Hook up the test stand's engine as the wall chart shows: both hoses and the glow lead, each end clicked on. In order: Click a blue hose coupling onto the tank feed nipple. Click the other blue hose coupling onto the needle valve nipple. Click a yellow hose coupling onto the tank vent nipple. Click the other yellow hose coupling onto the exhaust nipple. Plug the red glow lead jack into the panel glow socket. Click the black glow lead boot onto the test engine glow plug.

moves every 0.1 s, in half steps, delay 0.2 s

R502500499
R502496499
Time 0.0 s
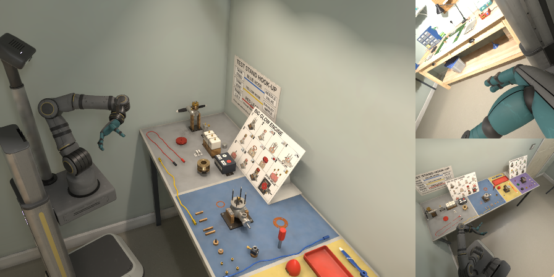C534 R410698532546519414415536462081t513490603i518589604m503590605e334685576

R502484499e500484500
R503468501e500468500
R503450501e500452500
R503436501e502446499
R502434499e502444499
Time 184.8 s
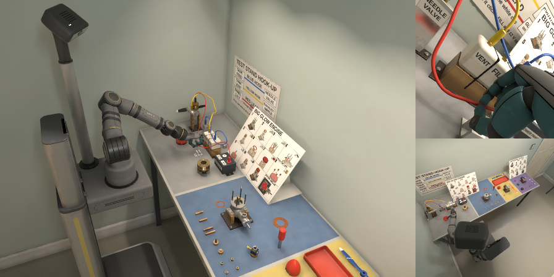C534 R498766619534594505593466515000t516530591i516543592m505537555e394688596

R514516464497504527500i501491494m500501498
R516516463496506530500
R515516462496506530500
R514514464497504527500
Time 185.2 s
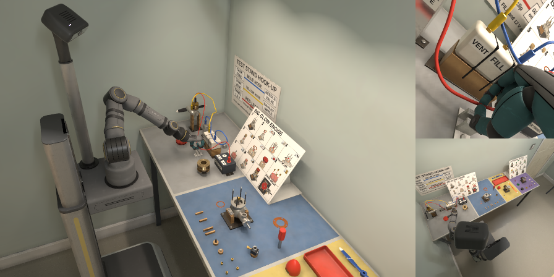C534 R499768615523597503596477513000t516531591i516543592m505538554e401682595

R513512470498504524500
R511508478499502519500
hold
hold
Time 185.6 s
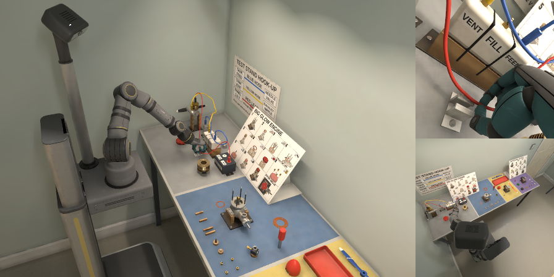C534 R500771609509600501599491511000t515531591i516543592m505538553e415672590

hold
hold
hold
hold
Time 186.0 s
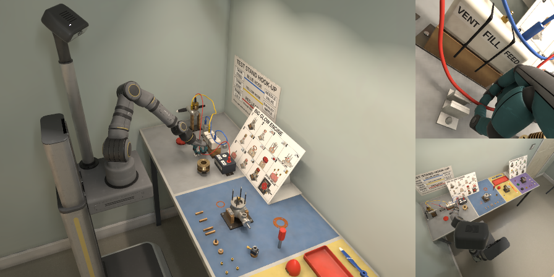C534 R501771608505600501599495510000t515531591i516543592m505538553e419670587

R502500499500492500500
R502502499500484500500
R501504497500478500500
R501506497500474500500
R500506500500472500500
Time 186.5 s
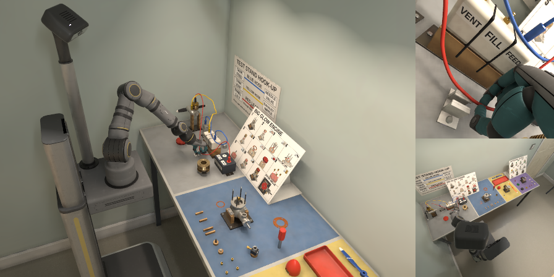C534 R501771608505600501599495515000t515531591i516543592m505538553e420669587

R500506500501472502500
R500504500501476502500
R499504498500480500500
hold
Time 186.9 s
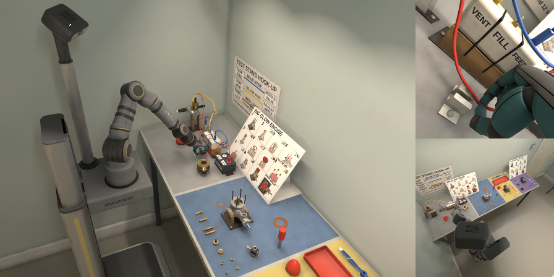C534 R501772608505600501595495530000t515531591i516543592m505538553e424668584

R499502498500492500500
R502500499
hold
hold
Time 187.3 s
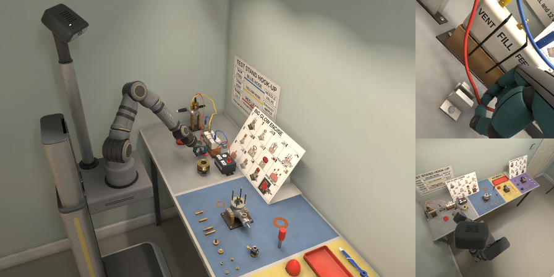C534 R500773608505600502593495537000t516531591i516543592m505538553e427667582

hold
R499500498500494500500
R496500497500488500500
R496500497500484500500
R496502497500482500500
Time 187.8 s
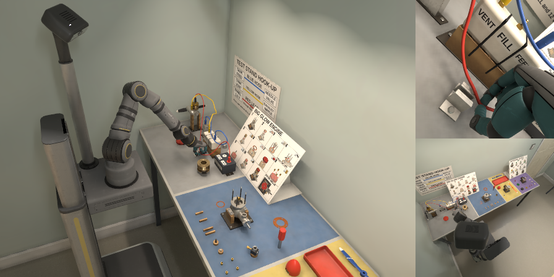C534 R501773608505600502592495538000t516531591i516543592m505538553e428666582

R496502497500486500500
R499504498497490499500
R500506500496494497500
R502508499494498497500
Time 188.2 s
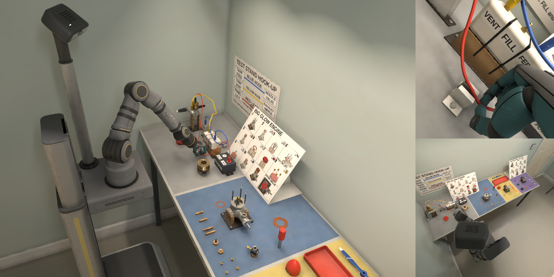C534 R500773608505600502588495546000t516531591i516543592m505538553e430665580

R502508499
R502506499496500497500
R502506499496500497500
R502506499494500497500
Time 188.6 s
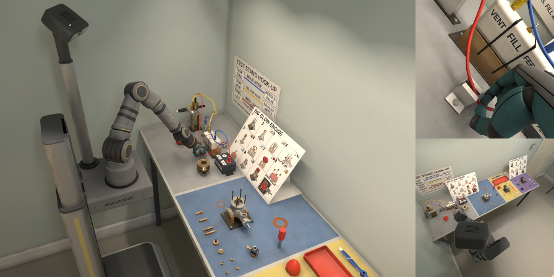C534 R500774608506600499587495549000t516531591i516543592m505538553e429666581

hold
hold
hold
hold
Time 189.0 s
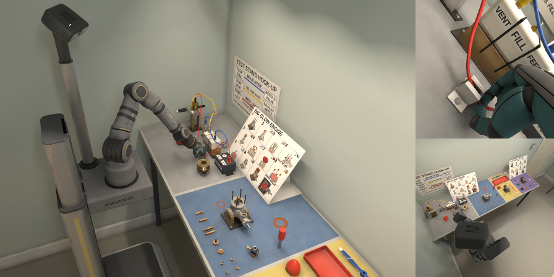C534 R500775608507600497587495549000t516531591i516543592m505538553e428668583

hold
R502502499496500497500
R502504499493500495500
R502506499489500492500
R503506501486500492500
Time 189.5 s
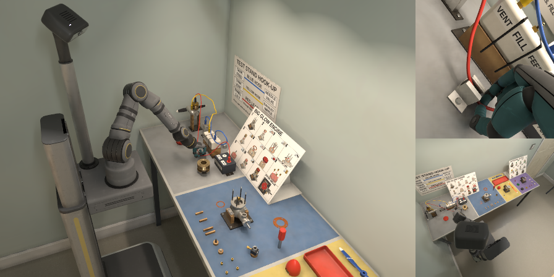C534 R500775608508600495587495549000t516531591i516543592m505538553e427668584

R503504501483500491500
R501504502481498490500
R500502500480498488500
R501500502479496487500
